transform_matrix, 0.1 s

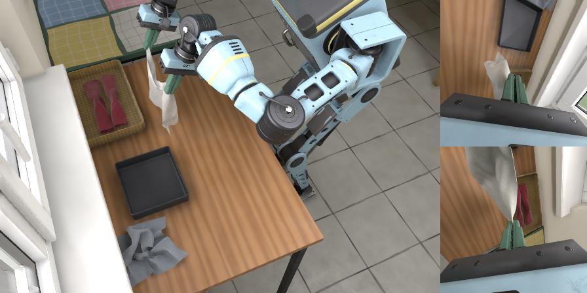R 572 -98 268, 45 1 -89, 89 -1 45, 2. L 569 98 267, 45 0 -89, 89 0 45, 2. Base. Camera 745 889 1148, -22 -52 -83, -92 38 0
right matrix: 0.001 0.893 0.450 0.572 1.000 -0.006 0.010 -0.098 0.011 0.450 -0.893 0.268; gripper: 0.002
left matrix: -0.002 0.893 0.449 0.569 1.000 0.004 -0.003 0.098 -0.004 0.449 -0.893 0.267; gripper: 0.002
base: 0.000 0.000 0.000

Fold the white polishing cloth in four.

right matrix: 0.001 0.885 0.466 0.573 1.000 -0.005 0.008 -0.097 0.010 0.465 -0.885 0.276; gripper: 0.000
left matrix: -0.002 0.886 0.463 0.573 1.000 0.003 -0.002 0.099 -0.003 0.463 -0.886 0.276; gripper: 0.004
